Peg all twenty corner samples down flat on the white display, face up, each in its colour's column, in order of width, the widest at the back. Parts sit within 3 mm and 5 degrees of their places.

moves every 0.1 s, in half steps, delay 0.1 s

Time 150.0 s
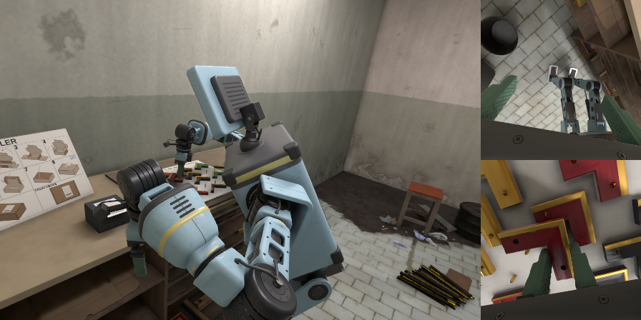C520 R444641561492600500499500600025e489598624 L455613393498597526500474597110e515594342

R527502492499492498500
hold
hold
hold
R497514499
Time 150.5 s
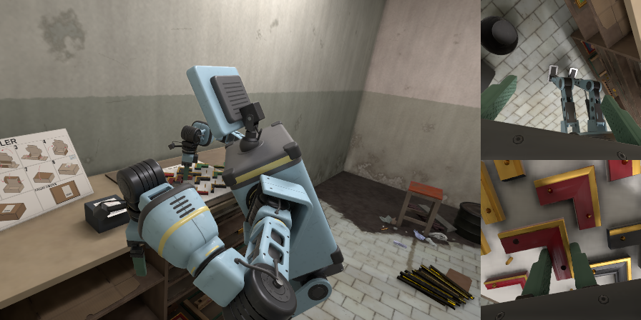C520 R449641560493600499494501600025e492598626 L455613393498597526500474597110e515594342

R497526499
R500526500
R501520502
R500516500
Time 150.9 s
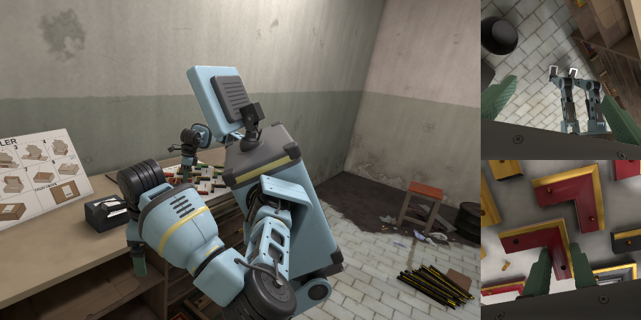C520 R449645559493600499494500600025e492600626 L455613393498597526500474597110e515594342

R500518500502500499500
R500524500
R500528500502500499510
R500520500500500500507
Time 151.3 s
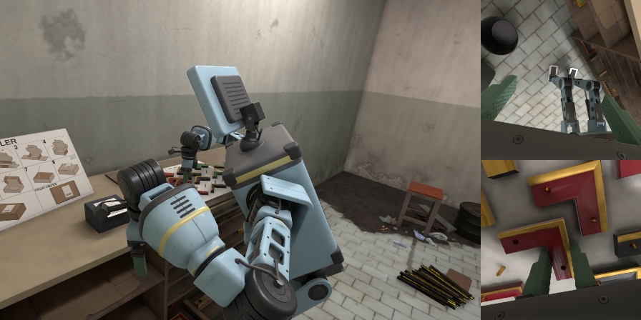C520 R449648560493600500494500600025e492601626 L455613393498597526500474597110e515594342

hold
hold
R498498501
R498472501
